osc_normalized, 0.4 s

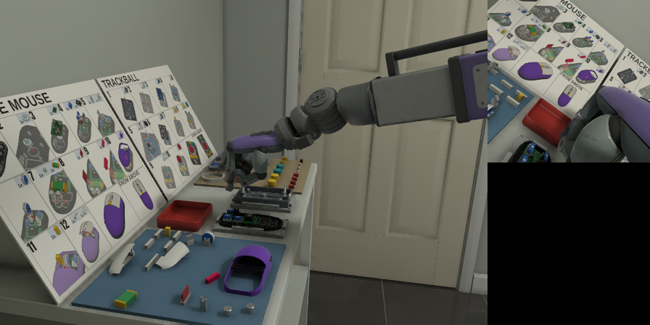R 765 25 74, 29 16 -94, 91 27 33, 0, tips 24 46 83, 17 52 120, 6 38 91, -10 33 84, -22 33 76. Base. Camera 338 726 371, 48 -83 -29, -87 -50 1

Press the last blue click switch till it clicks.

[0.002, -0.007, -0.123, 0.000, 0.000, 0.000, 1.00, -0.005, -0.015, -0.001, 0.000, 0.000, 0.000, 0.000, -0.001, -0.006, 0.004, -0.011, -0.027, 0.007, -0.007, -0.027, 0.000, 0.000, 0.000]
